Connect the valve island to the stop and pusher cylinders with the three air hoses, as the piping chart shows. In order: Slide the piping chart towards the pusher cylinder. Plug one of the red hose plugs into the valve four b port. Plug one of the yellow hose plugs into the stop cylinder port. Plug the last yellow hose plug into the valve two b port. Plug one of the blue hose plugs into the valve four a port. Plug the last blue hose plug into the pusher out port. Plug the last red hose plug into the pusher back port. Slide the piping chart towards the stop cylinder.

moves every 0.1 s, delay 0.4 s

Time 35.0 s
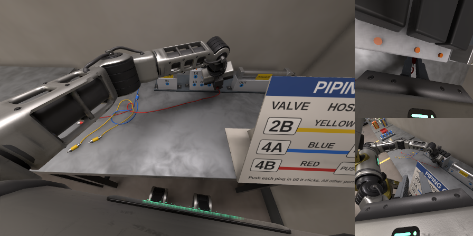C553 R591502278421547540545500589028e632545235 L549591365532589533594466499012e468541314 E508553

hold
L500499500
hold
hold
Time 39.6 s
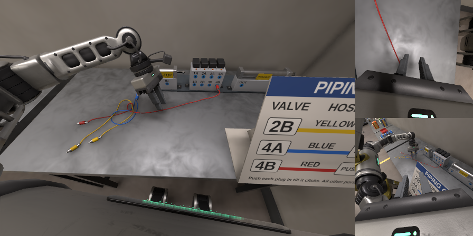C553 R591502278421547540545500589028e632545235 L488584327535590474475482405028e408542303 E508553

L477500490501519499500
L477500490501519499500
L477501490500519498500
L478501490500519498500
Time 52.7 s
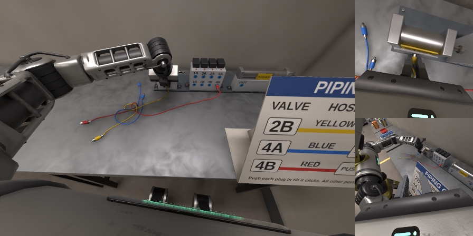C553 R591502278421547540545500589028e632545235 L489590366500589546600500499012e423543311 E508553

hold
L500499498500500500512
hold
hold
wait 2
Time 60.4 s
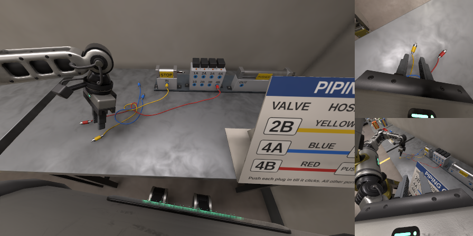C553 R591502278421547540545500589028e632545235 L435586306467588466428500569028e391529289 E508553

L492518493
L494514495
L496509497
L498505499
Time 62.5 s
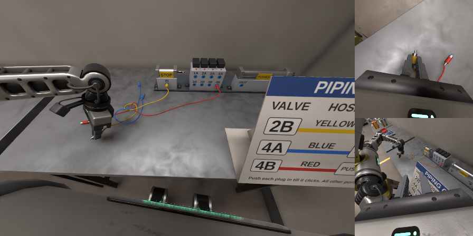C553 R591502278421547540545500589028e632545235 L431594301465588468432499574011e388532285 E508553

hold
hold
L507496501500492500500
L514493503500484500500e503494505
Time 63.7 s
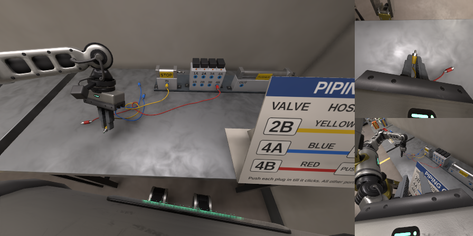C553 R591502278421547540545500589028e632545235 L443587304486588454404500529011e392530290 E508553

L519501507500481499500
L519501507500481499500
L519500507500481500500
L519500508500481500500
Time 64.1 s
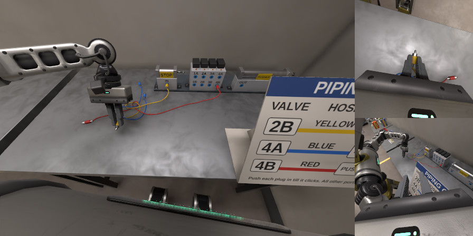C553 R591502278421547540545500589028e632545235 L452586308501588453400500498011e394531292 E508553

L519501508500481500500
L519501507500481500500e503498503
L519500508501481500500
L519500508501481499500
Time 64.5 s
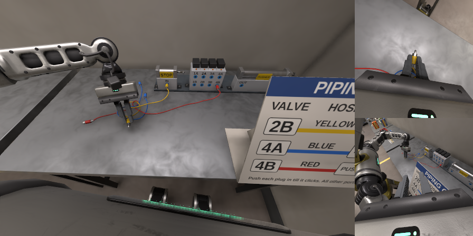C553 R591502278421547540545500589028e632545235 L459587310513588454404500473011e395532293 E508553

L519500508500481499500
L518501508500481500500
L518501509500482500500
L519500509500482500500
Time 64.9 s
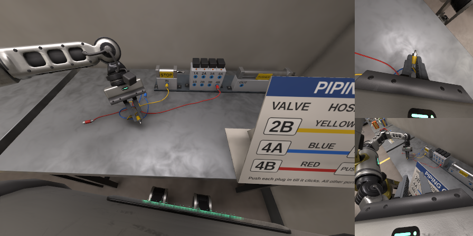C553 R591502278421547540545500589028e632545235 L469587314526588460417499444011e396531294 E508553

L519500509500481500500
L518500509501481500500
L517501509501481500500
L518501508500481500500e504497504
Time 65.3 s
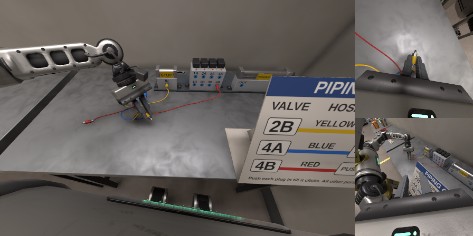C553 R591502278421547540545500589028e632545235 L477587318536588469436500423011e397532295 E508553

L518500508500481499500e504495504
L517500510500481499500
L517500510500481500500
L517501509500481500500
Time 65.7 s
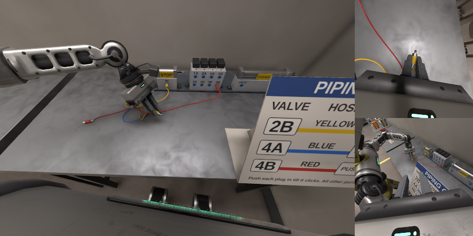C553 R591502278421547540545500589028e632545235 L483587322543588479457500410011e398532297 E508553

L517501509500481500500
L517500509500481500500
L516500509500480500500
L516500509500480500500
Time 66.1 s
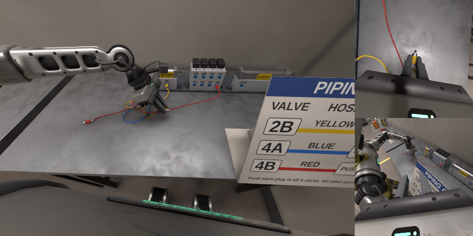C553 R591502278421547540545500589028e632545235 L492588326547588494487500401011e401531299 E508553

L516500509500481500500
L516500509500481500500
L516501509500481500500
L516501509501480500500
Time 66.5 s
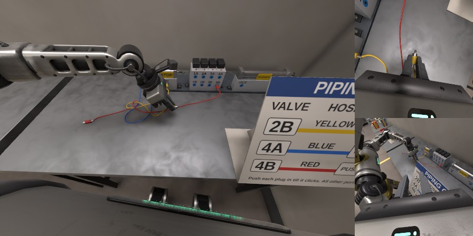C553 R591502278421547540545500589028e632545235 L499588330547588507516500401011e406530303 E508553

L516500509500480500500
L515500509500481500500e522498510
L515500509500481500500e525496510
L515500508500481500500e526499509
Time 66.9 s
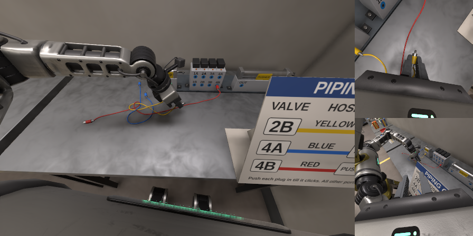C553 R591502278421547540545500589028e632545235 L506588334543588520543500410011e413530307 E508553

L515500508500481500500
L515501508500481500500
L515501508500481500500
L515500508500481500500
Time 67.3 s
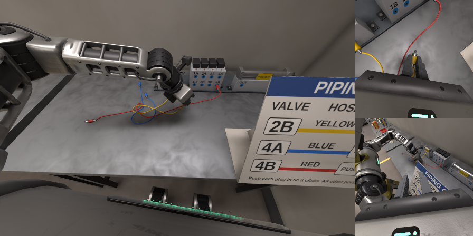C553 R591502278421547540545500589028e632545235 L513588338535588532567500425011e422529312 E508553

L515500508500480500500
L515501508501481500500
L514501509501481500500
L513501510500481500500
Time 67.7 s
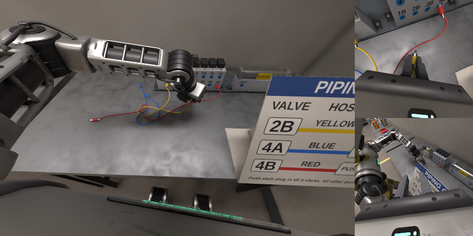C553 R591501278421547540545500589028e632545235 L519588342525588540585500447011e434530315 E508553

L511501511500483500500
L510501513500486500500
L509503520500490500500
L507504525500494500500
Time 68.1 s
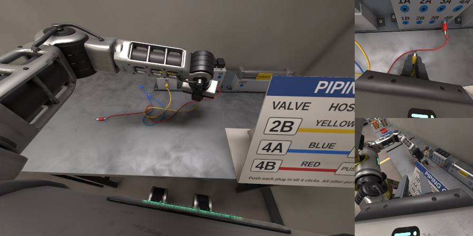C553 R591501278421547540545500589028e632545235 L525588346512588546596500474011e447531317 E508553

L504504522501497499500
L502502515501498499500
L500501508
hold
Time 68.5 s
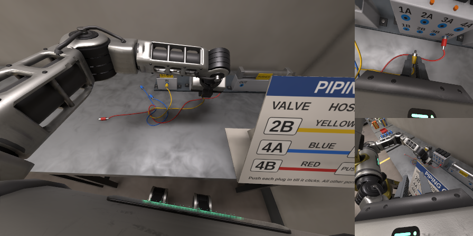C553 R591501278421547540545500589028e632545235 L530589352502588547600500495011e457532316 E508553

hold
L500500500
hold
hold
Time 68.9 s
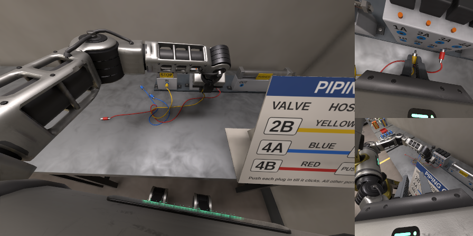C553 R591501278421547540545500589028e632545235 L531590359501588548600500498011e460533316 E508553

L501500504
L501500508
L501500510
L501500509
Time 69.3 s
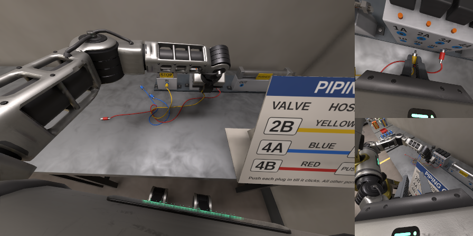C553 R591501278421547540545500589028e632545235 L530590359501588548600500498011e460533316 E508553

L501500508
L500500508
L500500511
L500500512
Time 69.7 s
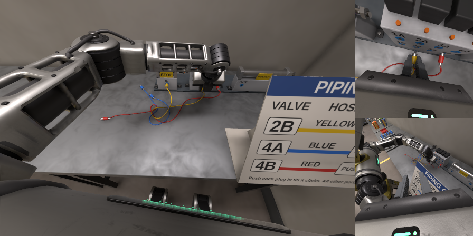C553 R591502278421547540545500589028e632545235 L531591362501588548600500498011e461534316 E508553

L501500513
L501500514
hold
hold
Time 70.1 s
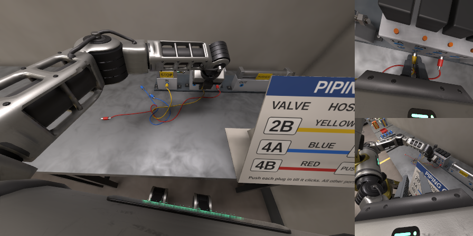C553 R591501278421547540545500589028e632545235 L531590365501588547600500498011e463534316 E508553

hold
L500500506
L500500502
L500500500
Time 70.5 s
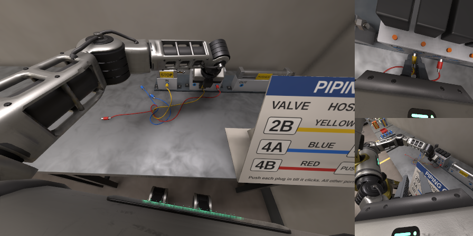C553 R591501278421547540545500589028e632545235 L531590366500589546600501499011e464534316 E508553

L500500499
hold
hold
L500500499500500500513
hold
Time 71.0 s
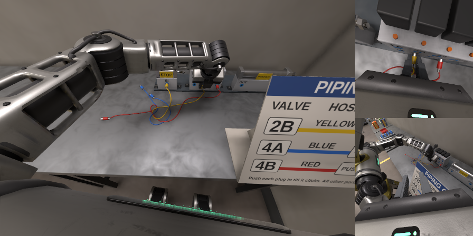C553 R591501278421547540545500589028e632545235 L531590365501588547600500498011e463534316 E508553

L500500499
hold
hold
hold
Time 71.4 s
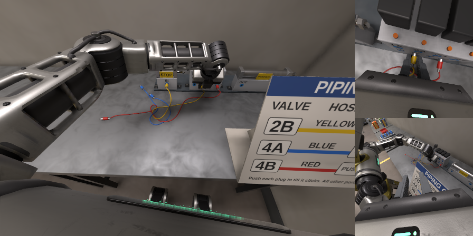C553 R591501278421547540545500589028e632545235 L531590365501588548600500498024e462534316 E508553

L499489491
L496478483499499500500
L479475483499495500500
L461479486498491501504e467485505
L448485492496488500500e460488503
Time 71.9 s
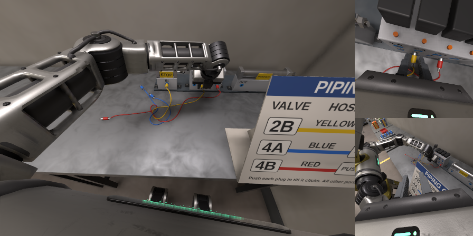C553 R591501278421547540545500589028e632545235 L531590365501588548600500498024e462534316 E508553

L444490497496486500500e457492500
L442494499496485500500e456496497
L442494499496485500500e455496494
L441494498496485499500
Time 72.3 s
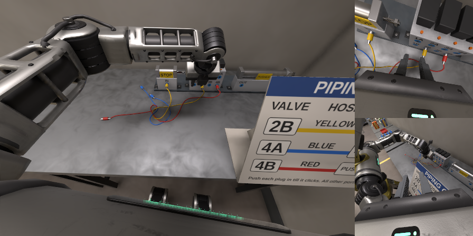C553 R591502278421547540545500589028e632545235 L520581358497589546600500507028e453529317 E508553

L441493498496485499500
L442494499496485499500
L443494500496486499500
L444494503496486499500
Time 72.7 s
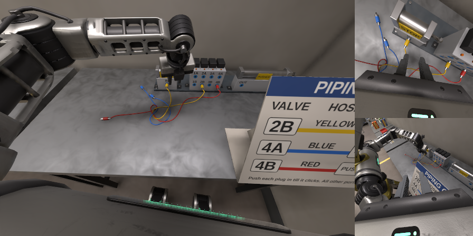C553 R591502278421547540545500589028e632545235 L495577356489591540596500528028e434526315 E508553

L449495508496486499500
L470498518497487499500
L493502525498489499500
L507503521499493499500
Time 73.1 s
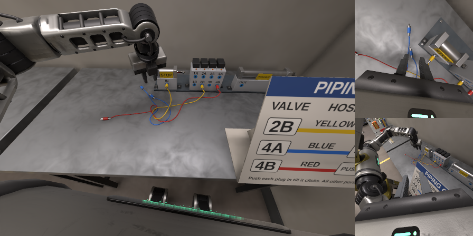C553 R591502278421547540545500589028e632545235 L471575356483593532588500548028e416525309 E508553

L509503512499496500500
L506501505500498500500
L503501502
hold
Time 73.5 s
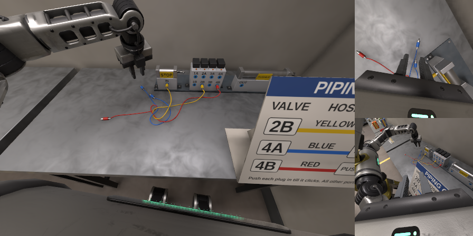C553 R591502278421547540545500589028e632545235 L460574363480595524578500563028e412525307 E508553

hold
hold
L496513504500501500500
L492527509500502500500
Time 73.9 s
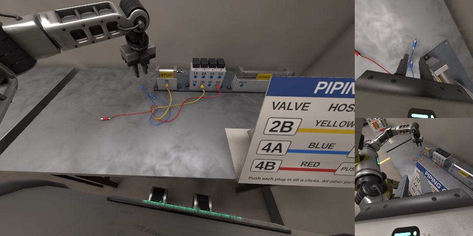C553 R591502278421547540545500589028e632545235 L462575366480595524576500565028e416526309 E508553

L490538512500503500500
L490542513e501516500
L491538511500501500500e503513501
L494530508
L496520505
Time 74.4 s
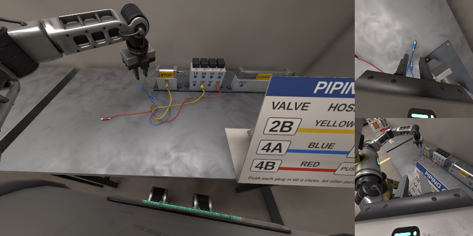C553 R591502278421547540545500589028e632545235 L461580367480595524577500564028e415528309 E508553

L497513503
L499506502
L500503501
hold
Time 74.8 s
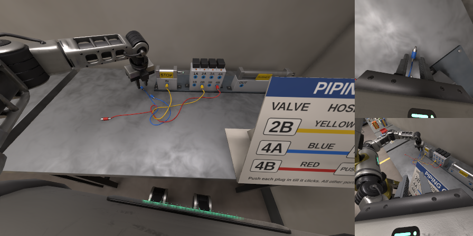C553 R591502278421547540545500589028e632546235 L457596372481595524578500562028e416534309 E508553

hold
L500500500500500500472
hold
hold
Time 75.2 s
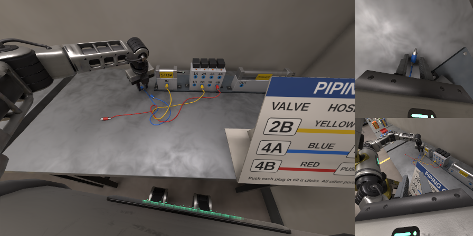C553 R591502278421547540545500589028e632545235 L456600373481595524578500562028e417536309 E508553

hold
hold
hold
L499486496500502499500
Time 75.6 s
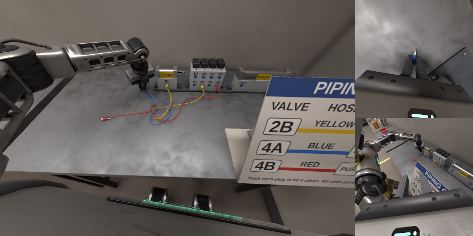C553 R591502278421547540545500589028e632545235 L456600373481595524578500562012e417536309 E508553

L499472490501504499500
L497467476502506498500
L498471463502508496500
L506482455502509496500
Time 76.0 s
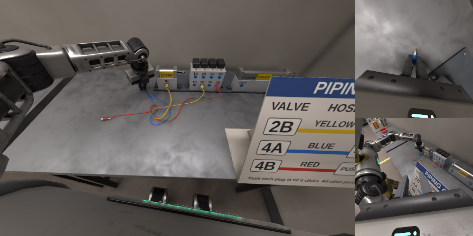C553 R591502278421547540545500589028e632545235 L456600373481595524578500562011e417536309 E508553

L518492455502509496500
L536497467501509496500
L550498480501509495500e520500514
L558498489501509496500e529498520
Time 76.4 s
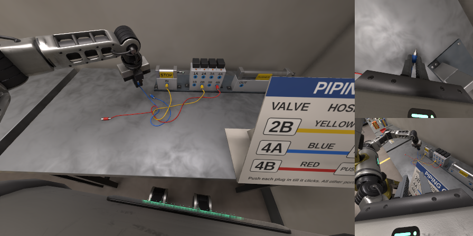C553 R591502278421547540545500589028e632545235 L456588363486595529584496555011e406531303 E508553

L559497493501509496500
L559496497501509495500
L559496498502509495500
L559497498502509495500
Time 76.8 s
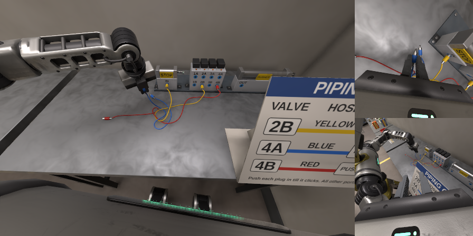C553 R591502278421547540545500589028e632545235 L470585349496594533590489543011e406531303 E508553

L559496498501510495500
L558496498501510495500
L558496498501509494500e542499507
L558496498501509494500
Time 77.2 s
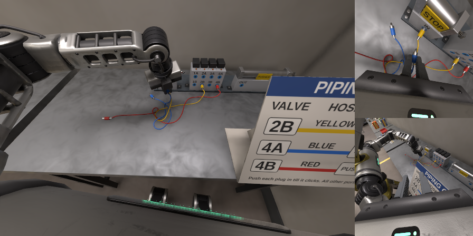C553 R591502278421547540545500589028e632545235 L495583348506594534594483530011e422531312 E508553

L558496499501509495500
L554497501501509495500
L548496506501508495500
L534497516501506496500
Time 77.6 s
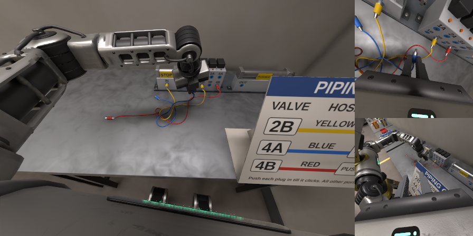C553 R591502278421547540545500589028e632545235 L520582348518592534595476517011e440532316 E508553

L520498524500504497500
L508499523500503498500
L502500516
L500500508501501499500
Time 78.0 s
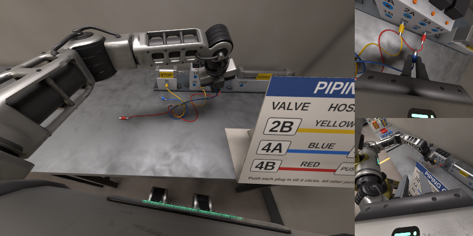C553 R591502278421547540545500589028e632545235 L543580349528590532595469504011e457533316 E508553

L500500503
hold
hold
hold
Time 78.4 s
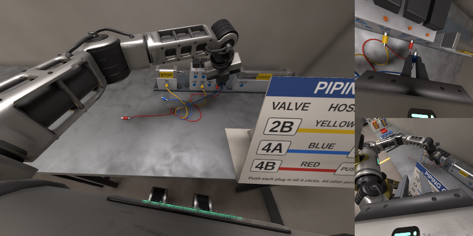C553 R591502278421547540545500589028e632545235 L549580357532590530594466500011e464534315 E508553

L500500505
L500499509
L501499509
L501500509
